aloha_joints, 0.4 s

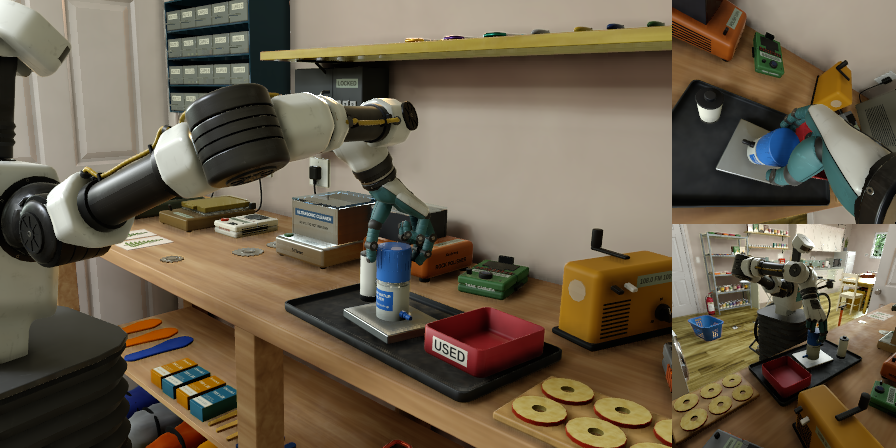R joints 7 115 92 -85 64 -140, 457 -477 1032, -9 6 -99, 83 -55 -11, 72, tips 15 4 125, 24 90 126, 7 90 126, -10 40 64, -22 40 58. Torso joints 233. Base. Camera -410 -965 1307, 80 56 -22, 58 -82 1
[0.129, 2.006, 1.613, -1.476, 1.116, -2.435, 0.75, 0.015, 0.004, 0.125, 0.024, 0.090, 0.126, 0.007, 0.090, 0.126, -0.010, 0.040, 0.064, -0.022, 0.040, 0.058, 0.233, 0.000, 0.000, 0.000]

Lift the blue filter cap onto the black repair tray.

[-0.138, 2.352, 1.568, -1.385, 1.251, -1.564, 0.76, 0.015, 0.003, 0.125, 0.024, 0.091, 0.125, 0.007, 0.090, 0.126, -0.010, 0.040, 0.066, -0.021, 0.039, 0.060, 0.233, 0.000, 0.000, 0.000]
